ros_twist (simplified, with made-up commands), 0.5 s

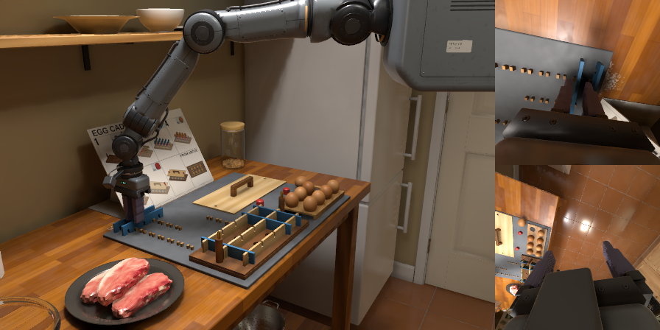R 390 -29 443, 0 0 -100, 0 -100 0, 94. L 57 807 51, 0 0 -100, 49 87 0, 24. Base. Camera -1050 418 559, 95 6 -30, 6 -100 -1

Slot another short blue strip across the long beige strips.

right_twist: {linear: {x: 0.000, y: 0.000, z: 0.000}, angular: {x: 0.00, y: 0.00, z: 0.00}}
right_gripper: {position: 0.094}
left_twist: {linear: {x: 0.000, y: 0.000, z: -0.028}, angular: {x: 0.00, y: 0.00, z: 0.00}}
left_gripper: {position: 0.000}
cmd_vel: {linear: {x: 0.000, y: 0.000}, angular: {z: 0.000}}
